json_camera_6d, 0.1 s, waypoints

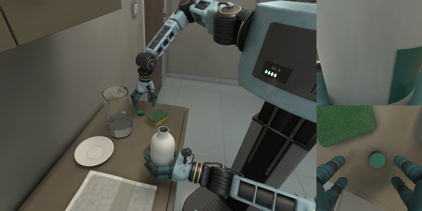R -71 -9 880, -8 81 58, -89 20 -41, 70, tips 19 -43 131, 19 43 131, -19 44 131, -19 -43 131. L -27 168 569, -93 -23 28, 36 -56 75, 18, tips 19 17 127, 19 -17 128, -19 -18 128, -19 16 127. Camera 582, 1 -80 -60
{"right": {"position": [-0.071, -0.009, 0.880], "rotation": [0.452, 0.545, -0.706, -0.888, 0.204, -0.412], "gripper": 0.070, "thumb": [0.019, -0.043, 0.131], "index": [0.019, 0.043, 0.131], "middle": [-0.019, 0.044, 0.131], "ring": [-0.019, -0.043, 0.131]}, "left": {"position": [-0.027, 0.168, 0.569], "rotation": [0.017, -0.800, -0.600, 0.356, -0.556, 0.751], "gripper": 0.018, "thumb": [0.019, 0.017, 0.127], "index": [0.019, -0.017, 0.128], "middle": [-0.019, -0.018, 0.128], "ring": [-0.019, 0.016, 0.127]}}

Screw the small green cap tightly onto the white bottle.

{"right": {"position": [-0.076, 0.002, 0.882], "rotation": [0.449, 0.549, -0.706, -0.890, 0.203, -0.408], "gripper": 0.048, "thumb": [0.019, -0.032, 0.131], "index": [0.019, 0.031, 0.131], "middle": [-0.019, 0.033, 0.131], "ring": [-0.019, -0.031, 0.131]}, "left": {"position": [-0.027, 0.167, 0.569], "rotation": [0.011, -0.804, -0.594, 0.356, -0.552, 0.754], "gripper": 0.003, "thumb": [0.019, -0.006, 0.118], "index": [0.019, 0.019, 0.106], "middle": [-0.019, 0.016, 0.110], "ring": [-0.019, -0.018, 0.107]}}
